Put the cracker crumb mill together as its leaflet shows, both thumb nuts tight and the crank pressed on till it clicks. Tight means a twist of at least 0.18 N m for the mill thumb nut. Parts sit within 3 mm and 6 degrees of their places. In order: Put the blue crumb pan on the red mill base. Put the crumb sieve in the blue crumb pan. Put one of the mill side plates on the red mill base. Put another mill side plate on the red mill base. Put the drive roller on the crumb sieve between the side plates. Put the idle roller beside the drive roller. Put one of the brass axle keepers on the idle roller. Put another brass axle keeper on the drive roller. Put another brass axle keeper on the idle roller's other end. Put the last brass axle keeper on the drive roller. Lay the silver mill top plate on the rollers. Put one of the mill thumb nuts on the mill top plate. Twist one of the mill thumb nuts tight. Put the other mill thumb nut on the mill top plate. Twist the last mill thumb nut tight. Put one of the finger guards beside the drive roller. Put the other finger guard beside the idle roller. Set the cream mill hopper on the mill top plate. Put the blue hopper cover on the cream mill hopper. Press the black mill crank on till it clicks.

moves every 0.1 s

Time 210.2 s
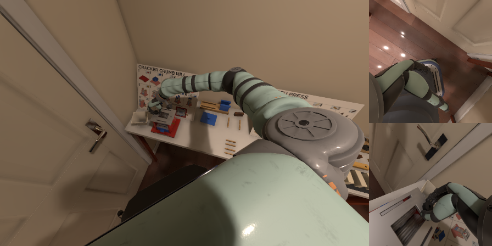C557 R460645360502600500400502493022t513522604i518556606m504557605e547574340 L437739245534551579525414545080t513510603i518411604m503410605e441626201 E471557

R500497499499475501500t500503500m500496500
Rt499501501i500502500m500501500
Rt500506499i500493499m500498499
Rt501512496i499488497m500496498
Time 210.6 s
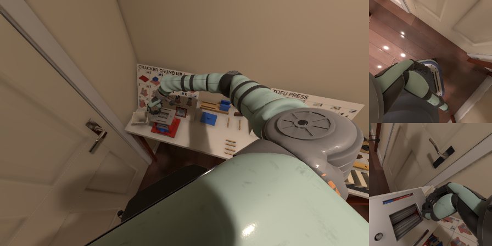C557 R460645360501600500402501478020t513523604i518555605m504557605e545577339 L437739245534551579525414544080t513510603i518411604m503410605e441626201 E471557

R500499499t501509497i499491498
R500499499500503500500t501511497i499492498m500494498
R500499500500518500500t501513496i500491497m500493498
R500499500501533500500t501516495i500490497
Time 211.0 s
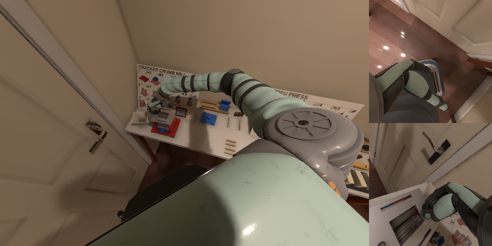C557 R460645360501600500400501498017t513524604i518553605m503555605e546576340 L437739245534551579525414544080t513510603i518411604m503410605e441626201 E471557

R501499498500538500500t501517495i500489497e510490504
R501499497499540500500t502519493i499488496m500493497e511516495
R500499499500543500500t503521493i499487496m501491497
R500499500501547500500t505522492i499487495m501490496
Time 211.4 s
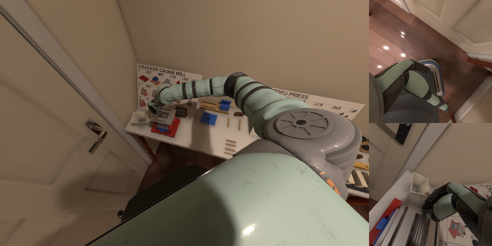C557 R460644360501600498418502557016t511525604i519552605m503556605e550578339 L437738245534551579525414545080t513510603i518411604m503410605e441626200 E471557

R500498500501549500500
R500499500501551500500i498487495
R500499501501551500500
R501498501501551499500
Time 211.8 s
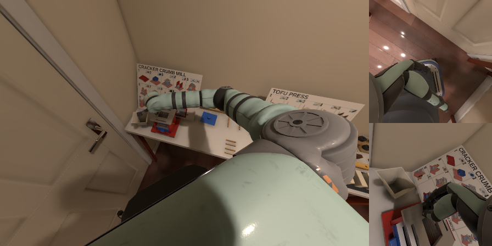C557 R459644360499600499480501598016t509525604i519552605m504556605e541588333 L437738245534551579525414544080t513510603i518411604m503410605e441626200 E471557

R502498500501551499500t508522491
R502498500501551499500
R503499500500546499500e457504479
R504500498500527498500t507522492m500486496
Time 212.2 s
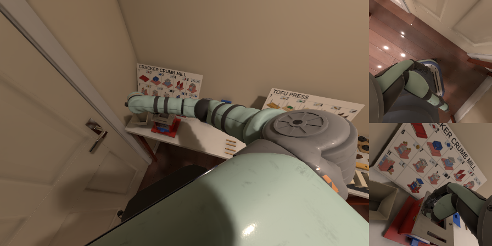C557 R460644361499600500547501588007t515531602i518545603m504556605e524594324 L438738245534551579525414544080t513510603i518411604m503410605e442626200 E471557

R505499498500509498500
Rt500513495i499494498m500485494
Rt497512495i499491497m500489496
hold
